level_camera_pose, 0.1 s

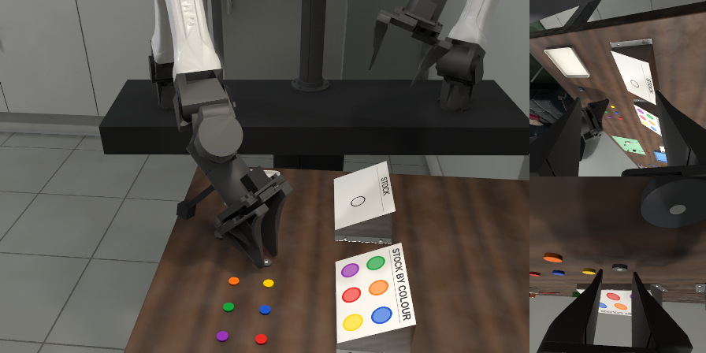R -3 522 595, 58 69 -44, 60 0 80, 30. L 224 348 876, -40 85 -33, 90 30 -31, 75. Camera 539, 0 54 84, 100 1 0
R499631399558569456560500580030 L556587469460585467590530469075

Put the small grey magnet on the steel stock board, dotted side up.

R499631399558568456560501580030
